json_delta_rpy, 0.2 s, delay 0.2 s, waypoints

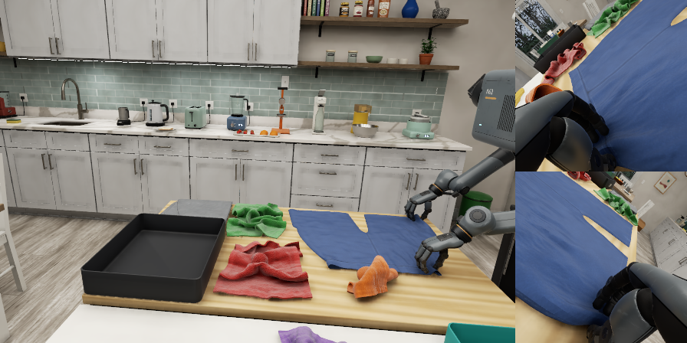R 175 -311 796, 3 1 -100, 100 -1 3, 22, tips 17 28 123, 25 65 124, 6 67 124, -15 68 121. L 292 98 798, 5 1 -100, -100 2 -5, 26, tips 17 -27 123, 26 -70 125, 6 -70 125, -14 -68 121. Base. Camera 812 1096 1388, 7 -96 -28, -100 -8 3

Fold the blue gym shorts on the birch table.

{"right": {"position": {"x": 0.4, "y": -0.8, "z": -3.1}, "rotation": {"roll": -0.4, "pitch": 1.0, "yaw": -0.1}, "grip": 0.00, "thumb": {"thumb_x": 2.0, "thumb_y": 21.1, "thumb_z": -6.0}, "index": {"index_x": -1.0, "index_y": -10.2, "index_z": -2.7}, "middle": {"middle_x": 0.0, "middle_y": -4.9, "middle_z": -1.3}, "ring": {"ring_x": 1.0, "ring_y": -6.2, "ring_z": 0.0}}, "left": {"position": {"x": 1.7, "y": 0.5, "z": -3.0}, "rotation": {"roll": 0.1, "pitch": 0.7, "yaw": 0.1}, "grip": 0.00, "thumb": {"thumb_x": 2.9, "thumb_y": -30.7, "thumb_z": -11.4}, "index": {"index_x": -1.5, "index_y": 18.9, "index_z": -5.3}, "middle": {"middle_x": 0.0, "middle_y": 9.9, "middle_z": -3.1}, "ring": {"ring_x": 0.2, "ring_y": 5.4, "ring_z": 0.0}}, "base": {"forward": 0.3, "left": 0.0, "turn_left": 0.0}}
